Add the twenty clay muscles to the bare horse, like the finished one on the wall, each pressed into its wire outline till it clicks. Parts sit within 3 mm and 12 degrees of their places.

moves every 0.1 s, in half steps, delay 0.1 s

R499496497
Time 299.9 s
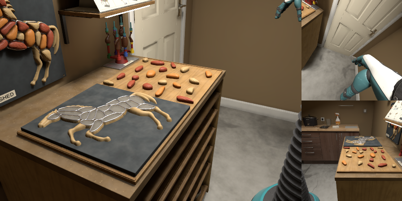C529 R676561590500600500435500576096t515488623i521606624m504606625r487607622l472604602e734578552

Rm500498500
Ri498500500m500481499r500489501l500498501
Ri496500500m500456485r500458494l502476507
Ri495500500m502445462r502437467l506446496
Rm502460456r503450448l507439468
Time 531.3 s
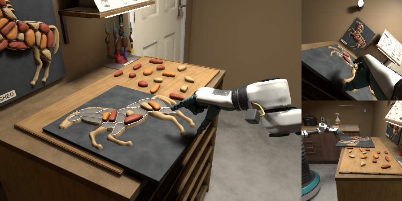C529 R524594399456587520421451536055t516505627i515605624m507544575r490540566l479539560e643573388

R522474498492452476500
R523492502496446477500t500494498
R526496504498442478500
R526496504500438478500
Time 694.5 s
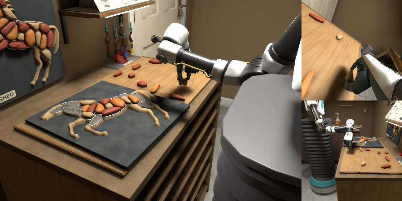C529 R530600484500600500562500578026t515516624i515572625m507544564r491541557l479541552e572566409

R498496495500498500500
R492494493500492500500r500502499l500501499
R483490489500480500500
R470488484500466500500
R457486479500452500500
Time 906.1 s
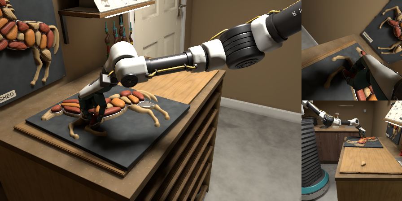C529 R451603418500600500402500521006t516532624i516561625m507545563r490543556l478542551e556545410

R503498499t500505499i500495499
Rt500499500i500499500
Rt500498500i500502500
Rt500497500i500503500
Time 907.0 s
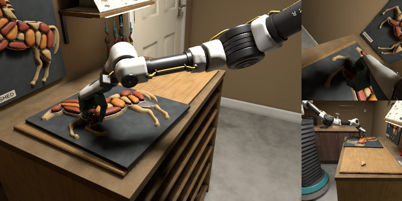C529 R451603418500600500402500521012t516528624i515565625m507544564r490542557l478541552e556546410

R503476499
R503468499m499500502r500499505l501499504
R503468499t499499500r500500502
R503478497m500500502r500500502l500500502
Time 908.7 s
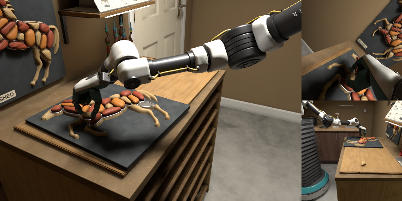C529 R446598417487599503403486521014t515527624i515567625m506543574r490540566l478539560e557546410

R506510507
R506492517t501499501
R509490533
R510498540
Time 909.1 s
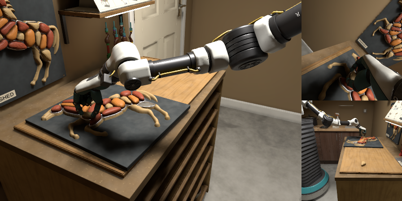C529 R446598418487599503403486521012t516528623i515567625m506543574r490540566l478539560e557546410

R513516528
R511528511
R507512494t496497501
R501488485
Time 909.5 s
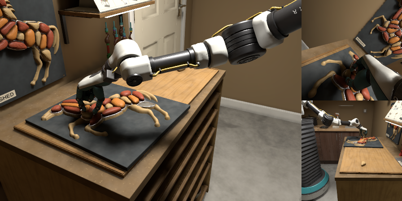C529 R447599424486599503403486521008t518532623i515567625m506543574r490540566l478539560e558544413

R498480482t497488503
R498490482t498488502
R501514485t499491501
R504532491
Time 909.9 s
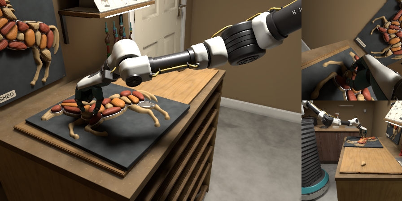C529 R446598422487599503403486521013t513527625i515567625m506543574r490540566l478539560e558544413

R506536496t502495501
Rt504495501
Rt505493502
R501530498t506492502
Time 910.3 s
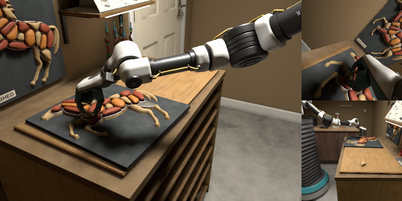C529 R447598421486599504403486521012t511528623i515567625m506543574r490540566l478539560e557545410

R501518498
R503504497t507492503
R503494497t507492503
R505486493t507492502
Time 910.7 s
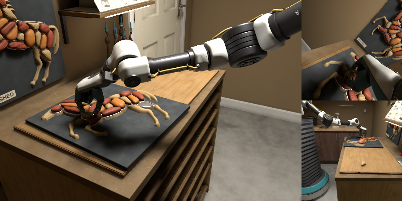C529 R447598421487599503403487521013t513527624i515567625m506543574r490540566l478539560e556545411

R511486487498500495500
R518488486496502488500t503497500
R521496485496502481500t498504499
R520504486496502481500t496506499
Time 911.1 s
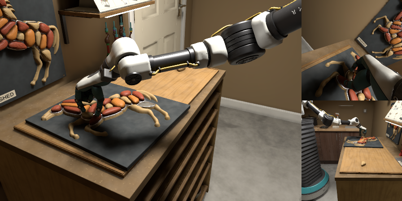C529 R448597420491600502403491521020t519520626i515567625m506543574r490540566l478539560e557544413

R513516488497502486500
R508524495
R503524497
R503516497
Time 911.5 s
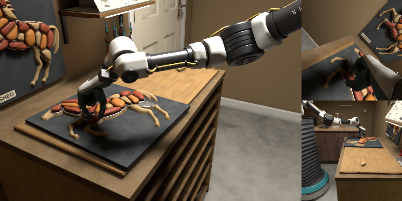C529 R451600418500600500403500523015t516525625i515567625m506543574r490540566l478539560e556544411

R503506499
R503500499
hold
hold
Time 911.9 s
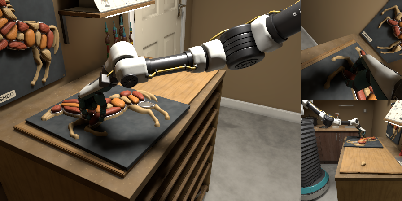C529 R451603418500600500403500523014t515526625i516567625m506543574r490540566l478539560e556546409

Rt500506499i500496500
hold
hold
Rt500503500i500496500
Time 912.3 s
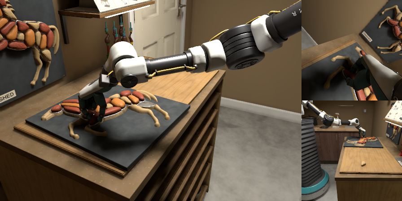C529 R451603418500600500403500523008t516530624i516564625m506543574r490540566l478539560e556546409

Rt500501499i500498499
Rt500506498i500494498m500500497r500500498l501500498
R503494499t500505499i500496499r500500497
R503492499t500505499i500496499m500500497l501500497
R503486499i501495499m500500497r500500497
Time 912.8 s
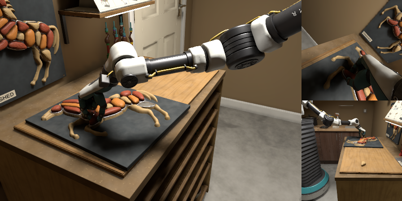C529 R451603418500600500403500523007t515531624i515562625m507543572r490540564l479539558e556546409

R503482499t500506499i501494499m500500497r500500497l501500497
R503472499m500500497
R503458497t501507498i501494498m500500497r500500497l500501498
R503456497t501508498i501492498m500500497l500501498
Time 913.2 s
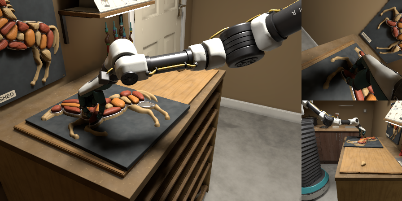C529 R451600418500600500403500523007t515531624i516562625m507544568r490540561l479539555e556545411

Rm500500497r500501498
R503488499t501508498r500501498l500501498
Rm500501498
Ri501492497r500501498
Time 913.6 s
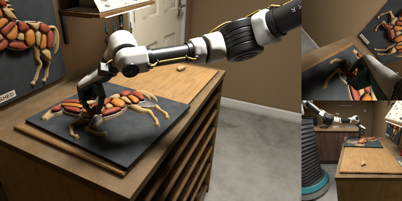C529 R451595418500600500403500523006t515531624i516562626m507544565r490541558l479540553e556542414

Rt501509498i501491497m500501498l500501499
R503500497r500501499
R503504497r499502499
R503506497t501510497
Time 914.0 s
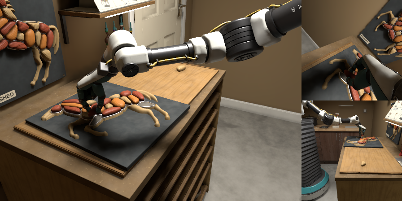C529 R451595418500600500403500523007t515531624i515561625m507545563r490542556l478542551e556542414

R503502497
R503500497i501491497
Ri501490497
Rt501510497
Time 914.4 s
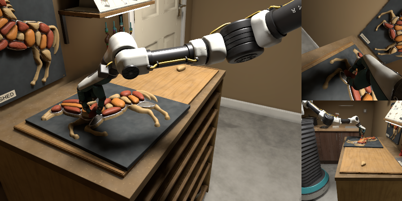C529 R451596418500600500403500523007t515532624i515562625m507545563r490543556l478542551e556543413

hold
Ri502489497
R503500499500496500500t502511497
R504508501500492500500
R503518503500492500500
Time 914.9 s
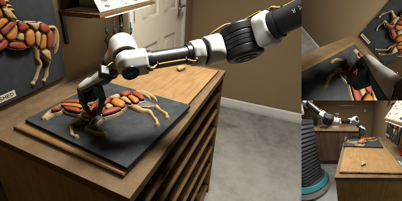C529 R451597418500600500402500522006t515532624i516562625m507545563r490543556l478542551e556543413

R504524501500494500500
R503524499
R503516497
R503508497
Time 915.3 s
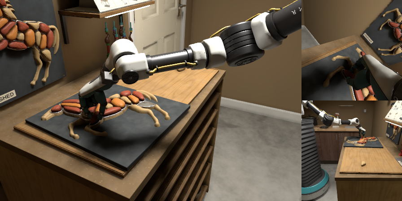C529 R451602418500600500402500518006t516532624i516562625m507545563r490543556l478542551e556544412

hold
R503498499
hold
hold
Rt500508498i501491497
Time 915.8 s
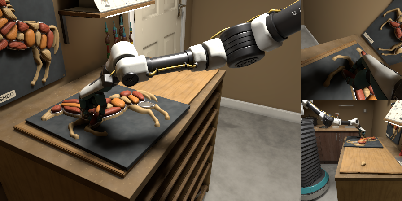C529 R451603418500600500402500518007t516532624i516562625m507545563r490543556l478542551e556545411

Rt500503499i500497499
Rt500499500i500501500
Rt500497500i500503500
Rt500496500i500504500
hold
Ri500502500m500499502r500499502l500499501
Rm500499505r500498504l501498502
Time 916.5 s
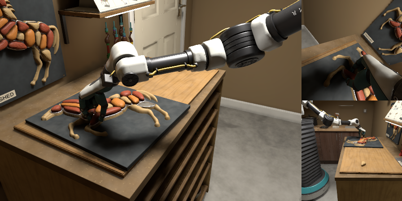C529 R451603418500600500402500518013t516528624i516566625m507545563r490543556l478542551e556545411

R503494499
R503482499
R503470499l500500501
R501466498m500500502r500500502l500500503
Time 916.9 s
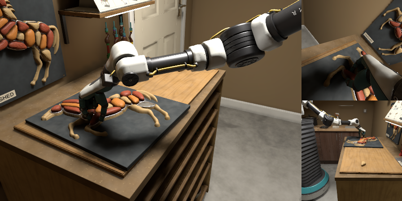C529 R451602418500600500402500518013t515527624i516567625m507544567r490541560l479540553e556545411

R503472499m500499503r500500503l500500503
Rm499500505r500501503l501500504
Ri499500500m499500504r500500502l501499503
R503496497r500500502
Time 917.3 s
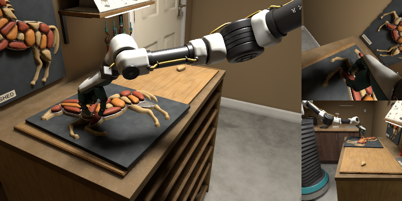C529 R451598418500600500402500518013t515527624i516567625m507543570r490541562l478540556e556543414

Rm500500502l500500502
Rr500500502
R497494497502500505500r500499501
R489492496503500514500r500499501
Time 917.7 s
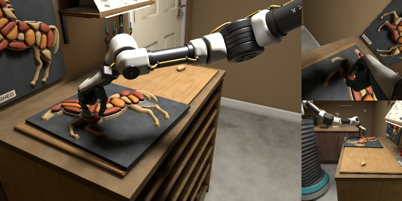C529 R451598418500600500402500518013t515527624i515567625m506543574r490541565l478539559e557543414

R482492495504500523500
R481492495503500525500
R485498494503500520500
R491504496502500511500
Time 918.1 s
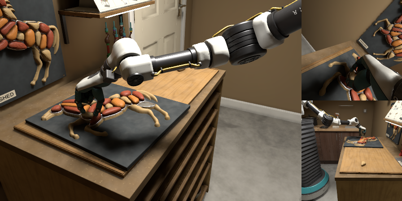C529 R447597417487599502403487518013t515527624i515567625m506543574r490540566l478539560e558544414

R496514499502500505500
R499522497501500503500
R503526497
R504528500t500500501
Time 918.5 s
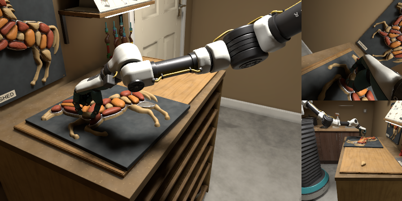C529 R446598417482598503403482518013t515527624i515567625m506543574r490540566l478539560e558546411

R502518505
R502496511t501497502
R504488523t501496501
R509492538t499496501
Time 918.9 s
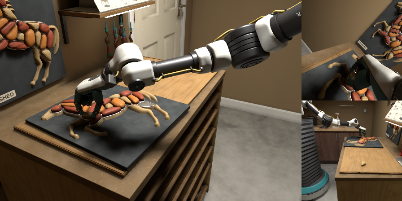C529 R446598418483599503403483518012t516528624i515567625m506543574r490540566l478539560e558546411

R514504535t498497500
R514520520
R510528506t497497500
R506530502t495496501
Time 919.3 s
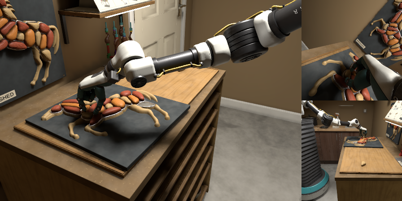C529 R447598423482598503403482518011t519529624i515567625m506543574r490540566l478539560e560543416

R502518501t494494501
R500498496t493492502
R496488483t492491502
R492492465t492491502
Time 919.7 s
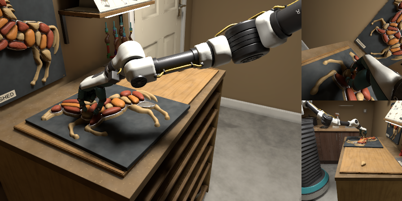C529 R448598423483599503403483518011t516529624i515567625m506543574r490540566l478539560e559544415

R493506457t495493501
R498524465t500495501
R503520486t505496501
R507500503t510497501
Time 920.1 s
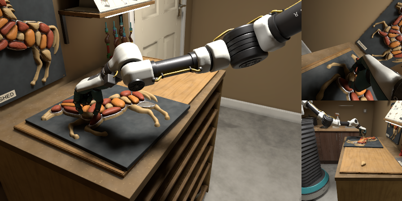C529 R446598418482598504403482517015t503525624i515567625m506543574r490540566l478539560e558546412

R507490520t513495502
R509494533t513495502
R509506533t504502500
R509524521t500504499
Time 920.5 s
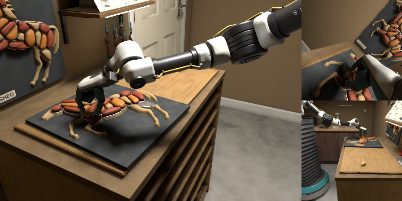C529 R447598422483598503403483518019t518521626i515567625m506543574r490540566l478539560e559544415

R507522505t495506499
R501500492t493506499
R494490487t493504499
R491490484t494503499
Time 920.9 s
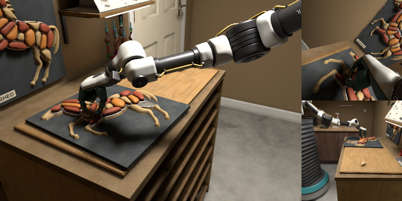C529 R448598423483599503403483518013t516527624i515567625m506543574r490540566l478539560e560544415

R496504483t499500500
R503522486t501498501
R505530491t503498501
Rt505497501
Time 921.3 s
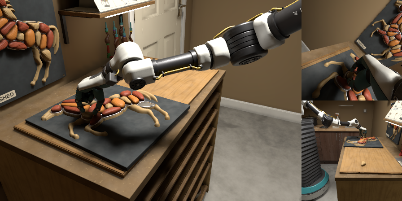C529 R447598421482598504403482518010t511530623i515567625m506543574r490540566l478539560e559545414

R501530498t506495502
R498528499t507492503
R499520497t508491503
R501508498t509491503
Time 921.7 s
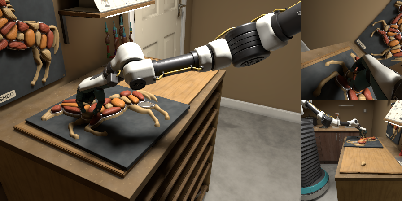C529 R447599421482598504403482517009t511531623i515567625m506543574r490540566l478539560e558545412

R501496496t509491503
R502488494t509490502
R508484490500502496500t508491502
R516486487496504488500
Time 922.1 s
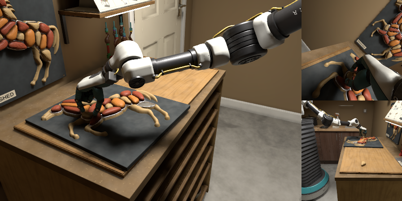C529 R446598421484599503403483518016t519524625i515567625m506543574r490540566l478539560e559544414

R521490485495506479500t497502500
R521498485494506476500t495505499
R515510489497504480500t495505499
R509522493498504489500t497503499
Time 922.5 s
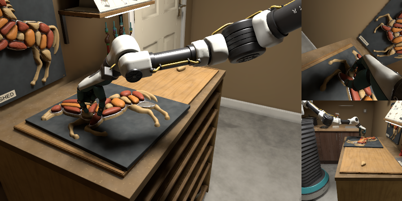C529 R450597418496600501402496522016t517524625i515567625m506543574r490540566l478539560e558543414

R506528496
R503522499
R503512499500500500500
hold
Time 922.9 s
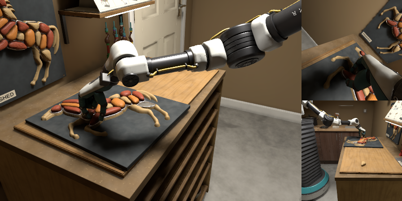C529 R451602418500600500403500523014t515526625i515566625m506543574r490540566l478539560e556545411

Ri500501500
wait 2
Rt500506500i500496500
hold
Rt500506500i500496500
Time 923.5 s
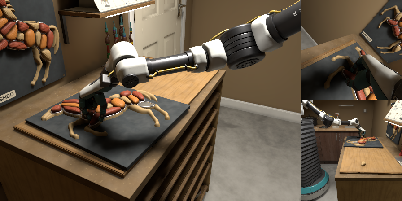C529 R451603418500600500403500523010t515529625i515565625m506543574r490540566l478539560e556546410

Rt500501500i500499500
Rt500505498i500495498m500500499r500500499l501500499
Rm500500497r500500497l501500497
R503494499t500506499
R503490499i501495499m500500497r500500497l500500497
R503486499m500500497r500500497
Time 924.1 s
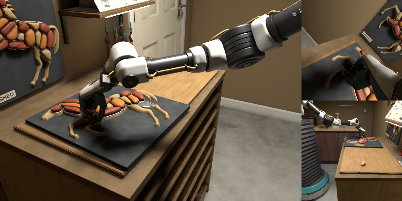C529 R451603418500600500403500523007t515531624i515563625m506543571r490540563l479539557e556546410

R503480499m500500497r500501498l500501498
R503470499
R503456499t500505499m500500498r500501499
R503458497t500503499i500498500r500501499l500500499
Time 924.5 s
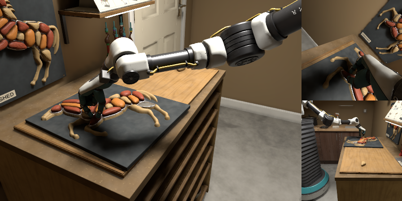C529 R451599418500600500403500523000t515536624i516558624m506543568r490541561l478540555e556544412

R503472497t500503499i500497500m500501498r500501498
R503490497t500498500i499503501m500500507r500499506l501499505
Rt499495501i499503501m500500504r500499503l500499503
hold
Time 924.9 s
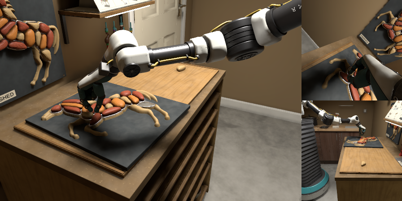C529 R451595418500600500403500523000t515537623i516558624m506543570r490541563l479539557e557542414

Rt500497501m500500502r500500502l500500502
Rm500500502r500500502
Rm500500502r500500502
Rm500500502r500500501 B501500499
B507497495
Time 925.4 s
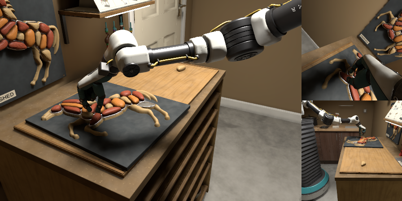C529 R451595418500600500403500523003t515533624i516560625m507544573r490541565l478539559e557542414

B518493487
B529488479
B537485473
B542483470
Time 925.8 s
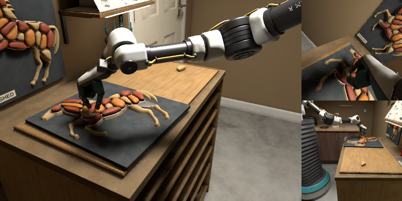C529 R449594423499600500403499526003t515533624i516560625m507543574r490541566l478539560e553542415

B545482468
B542482470
B537484473
B529488479
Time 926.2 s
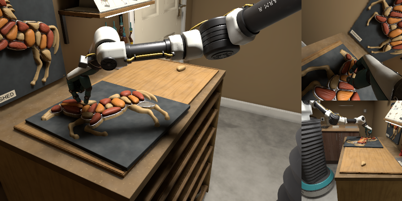C529 R437595436500600500406500534003t515533624i516560625m507543574r490541566l478539560e542542419

B519493486
hold
hold
hold
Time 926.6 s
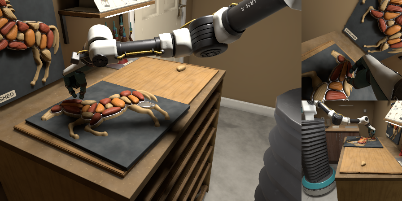C529 R433595443500600500408500538003t515533624i516560625m507543574r490541566l478539560e538541423

hold
hold
hold
hold
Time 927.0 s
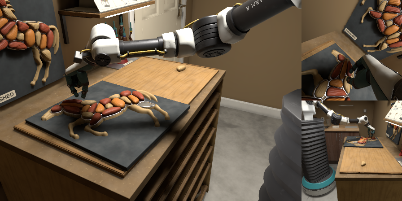C529 R434595442500600500408500538003t515533624i516560625m507543574r490541566l478539560e537542422

hold
hold
R503494497
R499492487
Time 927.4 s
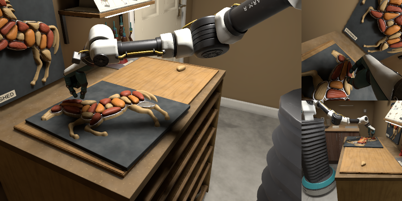C529 R434595442500600500408500538003t515533624i516560625m507543574r490541566l478539560e537542422

R491490473
R482490457
R478492446500502500500
R477496444
